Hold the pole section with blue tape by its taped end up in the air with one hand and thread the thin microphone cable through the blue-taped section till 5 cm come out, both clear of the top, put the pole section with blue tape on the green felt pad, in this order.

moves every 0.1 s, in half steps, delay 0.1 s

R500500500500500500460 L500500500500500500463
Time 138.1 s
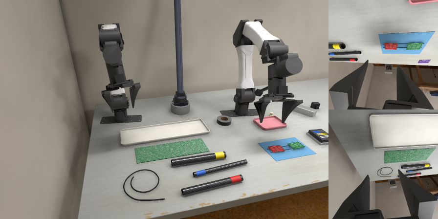C527 R457595428515592464592500539075 L596606421498584446600501499075

R501502494502500501460 L495500497502504501500
R503506484504498502460 L484502492503510499500
R509512462508494502479 L465502481508524497500
R514518436510488502500 L440504468512540497500
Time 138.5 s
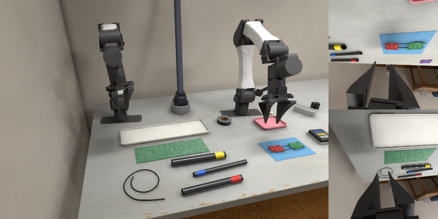C527 R457596423515594469591499541023 L591607419494586450599500488038

R519526416510484502500 L417504455513552495500
R519530407508482502500 L400504449515560496500
R517532402506482501500 L390504447513562495500
R517534398502482501500 L391506445511560494500
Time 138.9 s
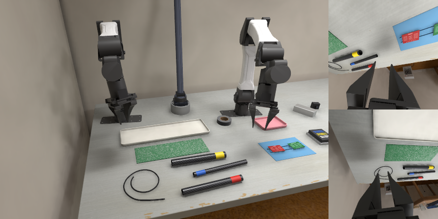C527 R460601408517595475586498550023 L575607410481590461590500455038

R518538396500480500500 L388512446511560494500
R516540399499480497500 L388516446509558495500
R515544401497480496500 L388522446509554495500
R514548403496480498500 L388526448506550496500
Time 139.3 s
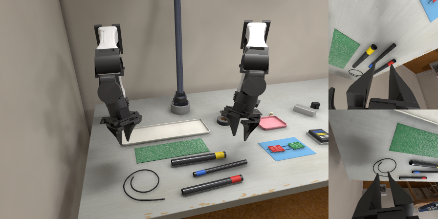C527 R463609388521595477579497561023 L553610399472592474566499425038

R516554408495480497500 L393534450505548498500
R518558409495480497500 L398544455504546497500
R517554422495480497500 L413546460504540497500
R512548435495484497500 L427542468503534499500
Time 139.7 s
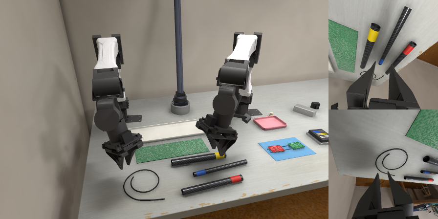C527 R466619371525594477570499571023 L533617389467593484541499409038

R508536455496488498500 L447532477502524501500
R504524467496492498500 L462522487502516501500
R503514479 L478514494
hold
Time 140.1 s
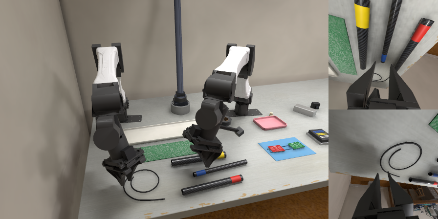C527 R467624365527593477566500575023 L525621385465593488530499405038

hold
hold
R502510492499502502500 L496514500500500500500
R503520488498504504500 L490524498499498502500
R502532486497506505500 L486540496501494503500
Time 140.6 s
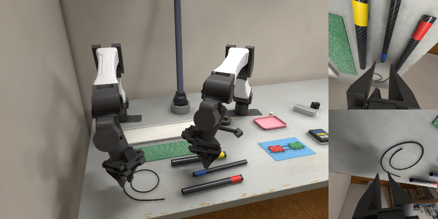C527 R467625364526594476566501575023 L524622384464593487530499405038

R508540488497506505500 L486550498501492503500
R510544493499504506500 L488552497499494502500
R505542498 L494550499
R502532501 L497538501
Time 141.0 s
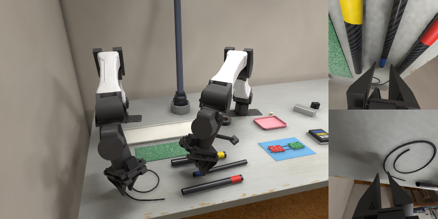C527 R468631362522594474568504573023 L522630384463592485534499406038

R499524502 L500528504
L500522504
hold
hold
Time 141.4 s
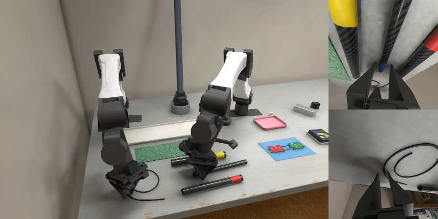C527 R468633362522594474568504573023 L522631383462591484534498406038

R499518502502502501477 L501522503503500499462
hold
L497522505
hold
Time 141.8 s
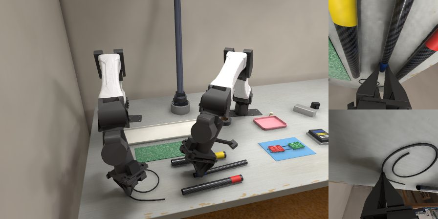C527 R469633363523594475569503573002 L522631383462591484534498406015

hold
R495516497498500504500 L504522506
R495510502 L506512507
R494498504496500505500 L508500512504500497500
R494476508490498507500 L518476519504498497500
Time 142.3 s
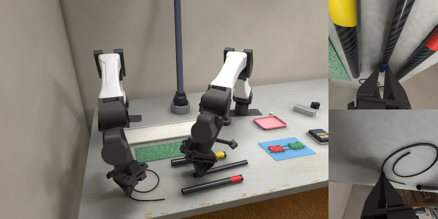C527 R469633363523594474569504573002 L522631383462591484535498406015

R495450511484498506500 L527446523505492498500
R499422511479498503500 L532414517503474504500
R503406508472496503500 L535400510500456509500
R504400511470496504500 L533404504501442512500
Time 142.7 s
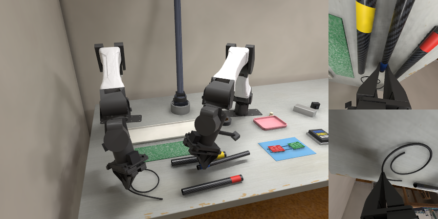C527 R468624365520592465568513572002 L527621387464592483545502411015

R504402515470496504500 L531418505505436513500
R505408518472496503500 L528432506506436516500
R504412520473496501500 L529436505505434518500
R504412520471496500500 L529436505504434520500
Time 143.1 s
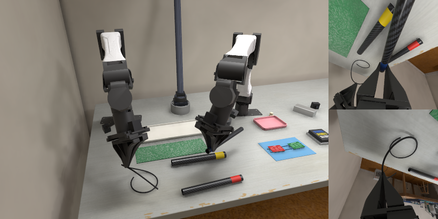C527 R470603368519582447565530570002 L534605388465589470580512441015

R504408520469496501500 L527434504504434520500
R507408519469496501500 L526434506501436521500
R507406519470498499500 L526436506501436522500
R507406519469498496500 L526436506502436525500
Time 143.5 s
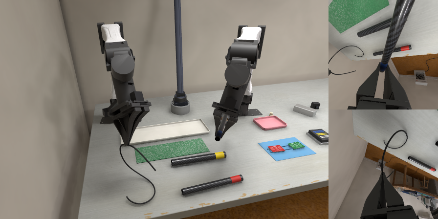C527 R471588372521572434564542565002 L538594388469585459594523476015

R507406519469498496500 L527436504501436527500
R509406519469498496500 L526436506500438529500
R509404519469498496500 L528438506501438531500
R510400522469498496500 L530442503500438533500
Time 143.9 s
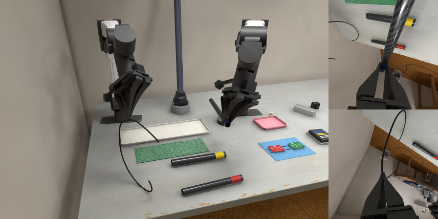C527 R472570375523557421564553556002 L543583389473581448590541517015

R509400524469498495500 L534446498498438532500
R515400529470498493500 L539454496501438531500
R520404533470496493500 L545460492501438531500
R533420544472490494500 L552468489501438531500
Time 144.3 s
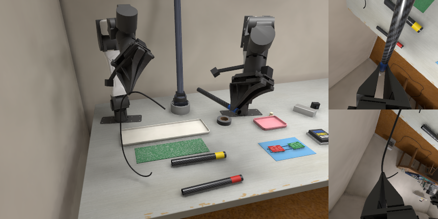C527 R475553380526541412565560547002 L550573389480577439565557551015

R544436553476486495500 L556472489503438532500
R552460559482482496500 L553476490502442529500
R553480558488482497500 L551480491501446527500
R548492553492484498500 L547484493500452524500
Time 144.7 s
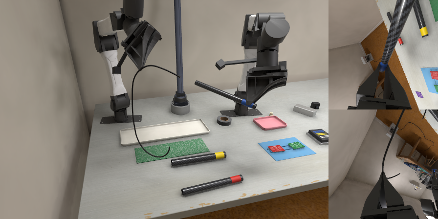C527 R484542390536527411562564545002 L560569386490576435527565571015

R542494546492486498500 L543484493499458522500
R533494538494488499500 L533486495498466519500
R524494529494490499500 L524488496498474514500
R516492518 L517492497498482510500
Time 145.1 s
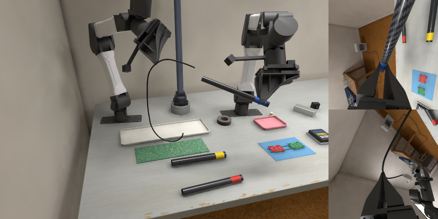C527 R492542399545524414558565548002 L567567385497575434498566575015

R509494513496496498500 L512494497499488506500
hold
hold
L504494500497498501500
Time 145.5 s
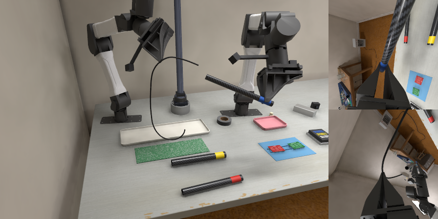C527 R494542401547523415557566549002 L568567384499575434491566575015

hold
hold
hold
hold
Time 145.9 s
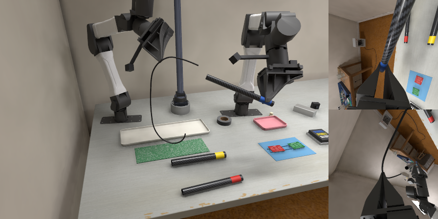C527 R494542401547523415557566549002 L569566384499575434491566575015

hold
hold
hold
hold
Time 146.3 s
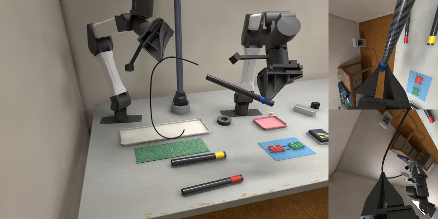C527 R494542401547523415557566549002 L569566384499575434491566575015

hold
hold
hold
L503494499
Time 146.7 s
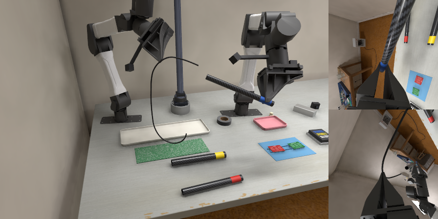C527 R494542401547523415557566549002 L569566384499575434491566575015

hold
hold
hold
hold
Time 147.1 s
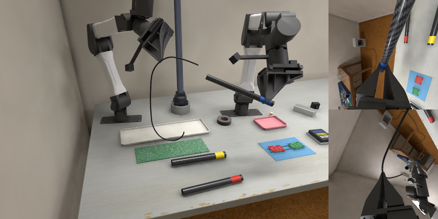C527 R494542401547523415557566549002 L569566384499575434491566575015

hold
hold
hold
hold
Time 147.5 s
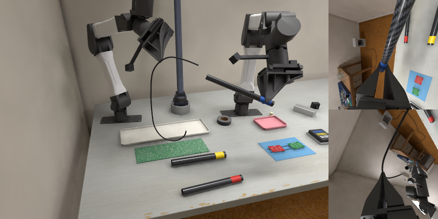C527 R494542401547523415557566549002 L569566384499575434491566575015

hold
hold
hold
hold
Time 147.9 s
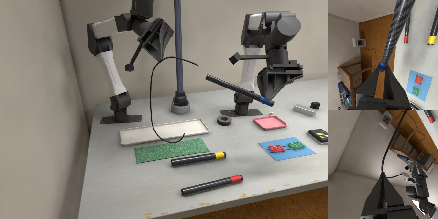C527 R494542401547523415557566549002 L569566384499575434491566575015

hold
hold
hold
hold
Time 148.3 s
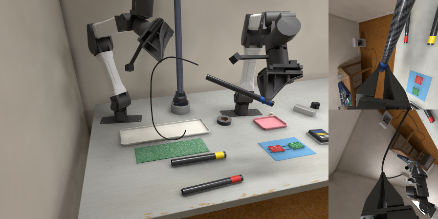C527 R494542401547523415557566549002 L569566384499575434491566575015

hold
hold
hold
hold
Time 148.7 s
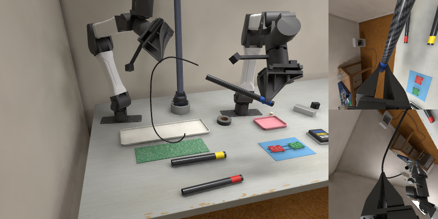C527 R494542401547523415557566549002 L569566384499575434491566575015

hold
hold
hold
hold
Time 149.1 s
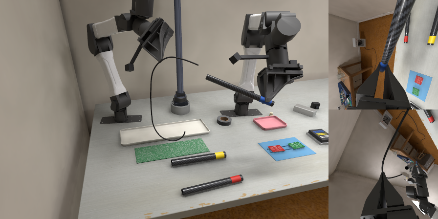C527 R494542401547523415557566549002 L569566384499575434491566575015

hold
hold
hold
hold
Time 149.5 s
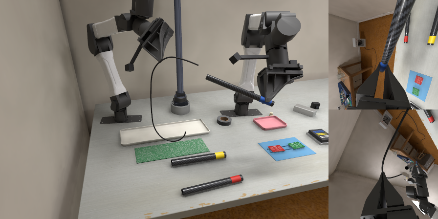C527 R494542401547523415557566549002 L569566384499575434491566575015

hold
hold
hold
hold
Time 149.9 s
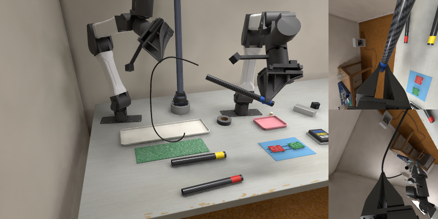C527 R494542401547523415557566549002 L569566384499575434491566575015

hold
hold
hold
R502504505497504501500
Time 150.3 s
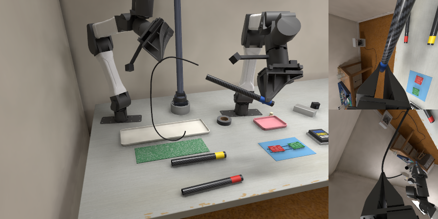C527 R494542401547523415557566549002 L569566384499575434491566575015

R502512510496508500500
R506522516492512498500
R508526517491516496500
R514526513493514497500
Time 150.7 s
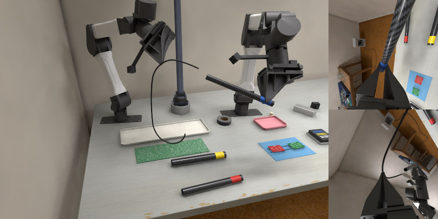C527 R495545403542520411560567544002 L569566384499575434491566575015

R515522507495512496500
R513514500497508496500
R511508496
R509504495498502499500
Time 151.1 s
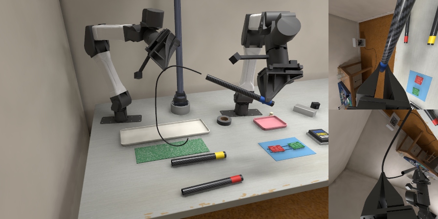C527 R497549404536517408564567537002 L569566384499575434491566575015

hold
hold
hold
hold
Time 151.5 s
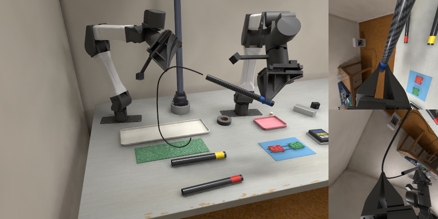C527 R498549403535517408564568537002 L569566384499575434491566575015

hold
hold
hold
hold
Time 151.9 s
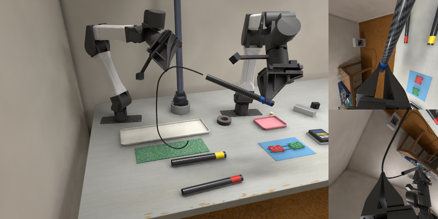C527 R498549403535517408564567537002 L569566384499575434491566575015

hold
hold
hold
hold
